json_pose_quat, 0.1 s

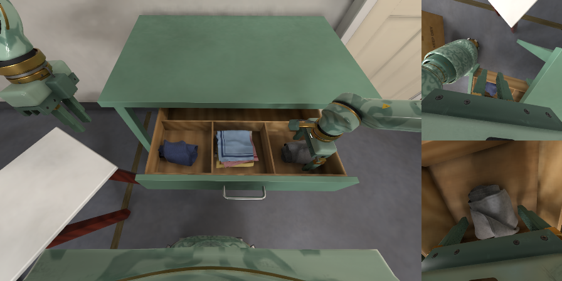R 456 -314 684, 0 1 -100, 100 -1 0, 110. L 438 306 880, -14 -7 -99, 99 0 -14, 21. Base. Head 0 60. Camera 212 0 1186, 50 0 -87, 0 -100 0
{"right": {"position": [0.456, -0.314, 0.684], "rotation": [0.004, -0.710, -0.705, -0.001], "gripper": 0.110}, "left": {"position": [0.438, 0.306, 0.880], "rotation": [0.025, -0.704, -0.706, 0.074], "gripper": 0.021}, "base": [0.000, 0.000, 0.000], "head": [0.001, 1.047]}

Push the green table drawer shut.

{"right": {"position": [0.457, -0.313, 0.700], "rotation": [0.004, -0.709, -0.705, -0.001]}, "left": {"rotation": [0.024, -0.705, -0.705, 0.074]}}
